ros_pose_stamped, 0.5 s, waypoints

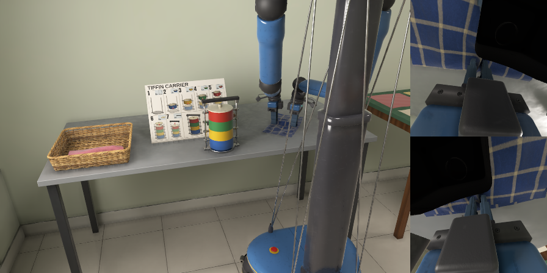R 418 -79 15, 4 5 -100, 78 -62 0, 13. L 486 6 14, -4 -5 -100, -79 61 0, 14. Base. Camera -1115 692 715, 90 -16 -42, -19 -98 -4
right_pose: {position: {x: 0.4183, y: -0.0789, z: 0.0148}, orientation: {x: -0.900, y: -0.435, z: -0.030, w: 0.013}}
right_gripper: {position: 0.0127}
left_pose: {position: {x: 0.4859, y: 0.0058, z: 0.0142}, orientation: {x: 0.442, y: -0.897, z: 0.014, w: 0.028}}
left_gripper: {position: 0.0141}
base: {forward: 0.0000, left: 0.0000, turn_left: 0.000}

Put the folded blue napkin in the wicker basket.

right_pose: {position: {x: 0.4185, y: -0.0789, z: 0.0135}, orientation: {x: -0.900, y: -0.435, z: -0.027, w: 0.016}}
right_gripper: {position: 0.0077}
left_pose: {position: {x: 0.4860, y: 0.0060, z: 0.0120}, orientation: {x: 0.442, y: -0.897, z: 0.014, w: 0.032}}
left_gripper: {position: 0.0081}
base: {forward: 0.0001, left: 0.0000, turn_left: 0.000}
